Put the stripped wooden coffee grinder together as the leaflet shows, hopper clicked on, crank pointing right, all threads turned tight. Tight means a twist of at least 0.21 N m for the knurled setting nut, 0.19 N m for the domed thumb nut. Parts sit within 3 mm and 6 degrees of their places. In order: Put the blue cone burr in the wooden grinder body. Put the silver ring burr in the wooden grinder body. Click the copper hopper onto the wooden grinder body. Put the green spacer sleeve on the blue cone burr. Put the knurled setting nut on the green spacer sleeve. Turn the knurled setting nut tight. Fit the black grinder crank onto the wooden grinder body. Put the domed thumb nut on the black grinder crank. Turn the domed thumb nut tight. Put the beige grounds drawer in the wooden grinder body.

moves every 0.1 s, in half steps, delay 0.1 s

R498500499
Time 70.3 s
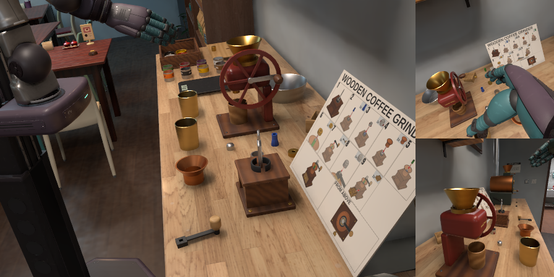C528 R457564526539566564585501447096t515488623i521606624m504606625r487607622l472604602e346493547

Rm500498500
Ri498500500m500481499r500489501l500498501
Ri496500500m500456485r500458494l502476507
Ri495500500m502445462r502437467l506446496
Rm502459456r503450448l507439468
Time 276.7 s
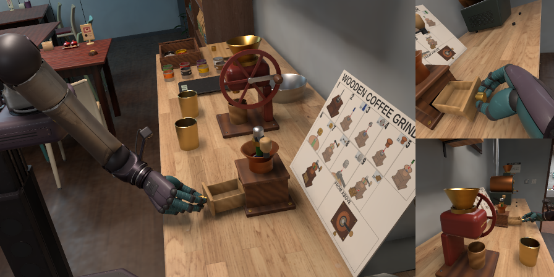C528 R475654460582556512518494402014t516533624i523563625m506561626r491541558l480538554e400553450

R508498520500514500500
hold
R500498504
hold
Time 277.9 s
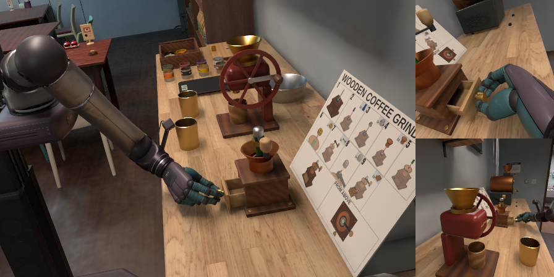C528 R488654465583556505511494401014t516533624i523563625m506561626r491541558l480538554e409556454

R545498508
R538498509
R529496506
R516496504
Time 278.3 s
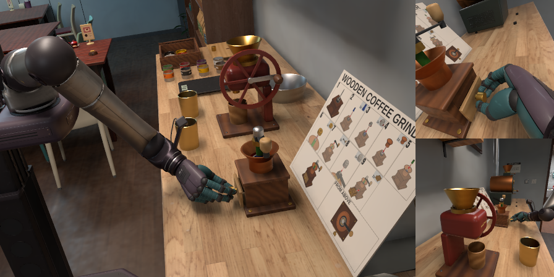C528 R495654466582556505511494401014t516533624i523563625m506561625r491541558l480538554e412557456

hold
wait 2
R500498500t501513496i499494498m500493497l500500501
R497498501t501500500i500499500m500499500l500500501
R496498500t500498500i500502500m500502500l501500500
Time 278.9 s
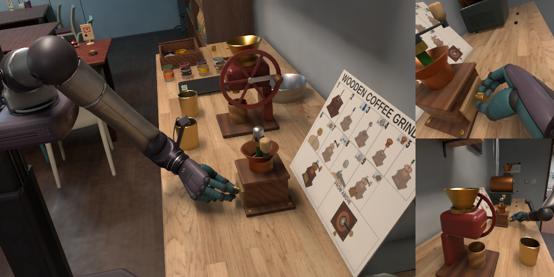C528 R495654466582556505510494401016t515532624i523563625m506562626r491541558l479538554e412557456

Rt500496500i500504500m500504500l501500500
Rt500490499i500511500m500511499r500500502l500500501
Rt500485499i500514500m500516499r500499504l500500503
Rt500489500i500508500m500511500
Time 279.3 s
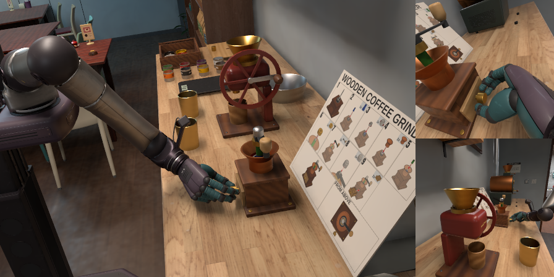C528 R495654466582556505511494401036t515522624i523573625m506573625r491540560l479538555e412557456

Rt500495500m500504500
Rr499500502l500500501
Rl500500501
Rr500500502
Rr500500502l500501501
Rr500500502
Rr500500502l500501501
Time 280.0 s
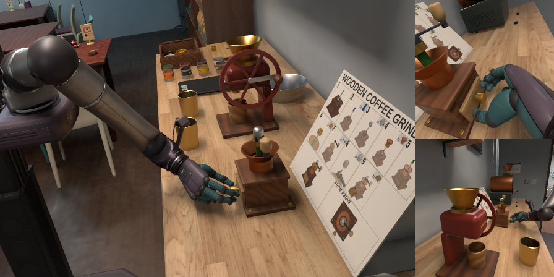C528 R495654466582556505511494401045t515517624i523576625m506577625r490540564l479539558e412557456

R487494500
R467488498l500500501
R446478495
R434466497
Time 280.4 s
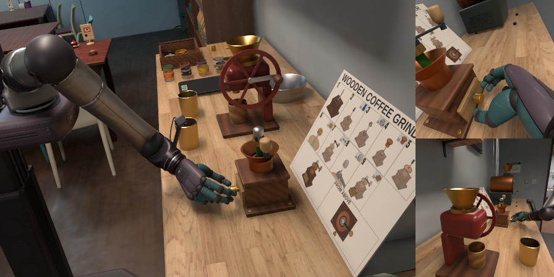C528 R491652465582556505511494401044t515517624i523576625m506577625r490540566l478539559e410555455

R431450498
R436430502e448432500
R444416504e443418506
R450410505e441412514
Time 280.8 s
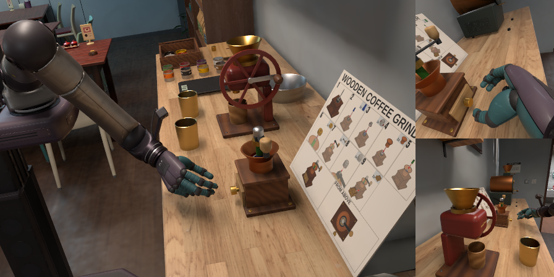C528 R480642465583556505510494401044t515517624i523576625m506577625r490540566l478539560e402544455

R456418506e444416520
R463430506e453430521
R475452505e467452516
hold
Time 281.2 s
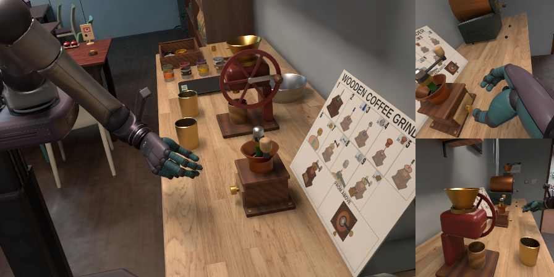C528 R474630466582556505510494401044t515517624i523576625m506577625r490540566l478539560e393531458

R495488502
R497496501
hold
hold
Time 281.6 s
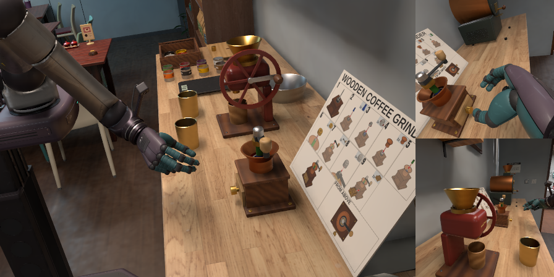C528 R474629466582556505511494401044t515517624i523576625m506577625r490540566l478539560e392530458

hold
hold
hold
hold
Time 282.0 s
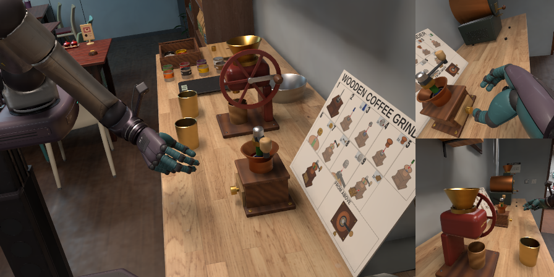C528 R474629466583556505511494401044t515517624i523576625m506577625r490540566l478539560e392530458

hold
hold
hold
hold
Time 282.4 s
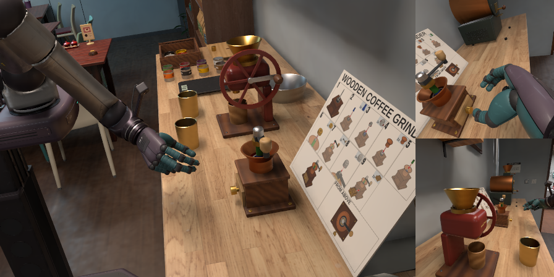C528 R474629466583556505511494401044t515517624i523576625m506577625r490540566l478539560e392530458

done
